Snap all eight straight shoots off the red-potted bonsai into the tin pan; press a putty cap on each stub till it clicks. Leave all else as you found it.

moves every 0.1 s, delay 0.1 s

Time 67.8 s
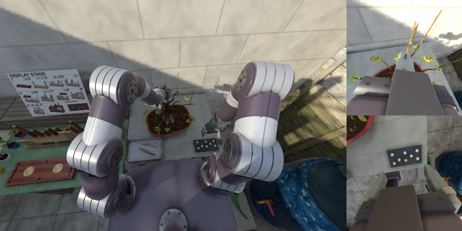C556 R556673334503599514599495513094e550550305 L492641394525552582596497472002e465556308

L494500500499491483500
L494500500499491482500
L494500500499492482500
L493501500498493482500
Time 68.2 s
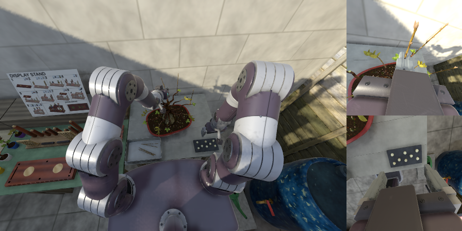C556 R556673334503599514599495513094e550550305 L490641394528547584595473484002e463557309

L493501500498493482500
L493501500498494481500
L492502501498494481500
L492502501498495481500
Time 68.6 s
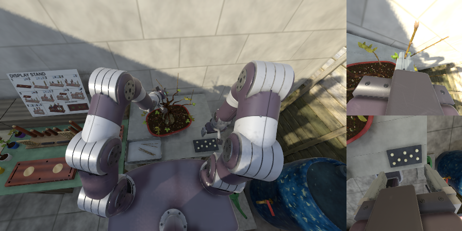C556 R556673334503599514599495513094e550550305 L489642395533541585585448492002e461559311

L492502501497495481500
L492503501496495481500
L492503501496496481500
L492504501496497480500
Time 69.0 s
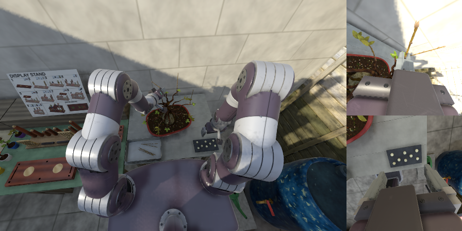C556 R556673334503599514599495513094e549550305 L487643395539535585569427499002e458562314

L492504501495497480500
L491504501495498481500
L491504501494498481500
L491505502493498481500
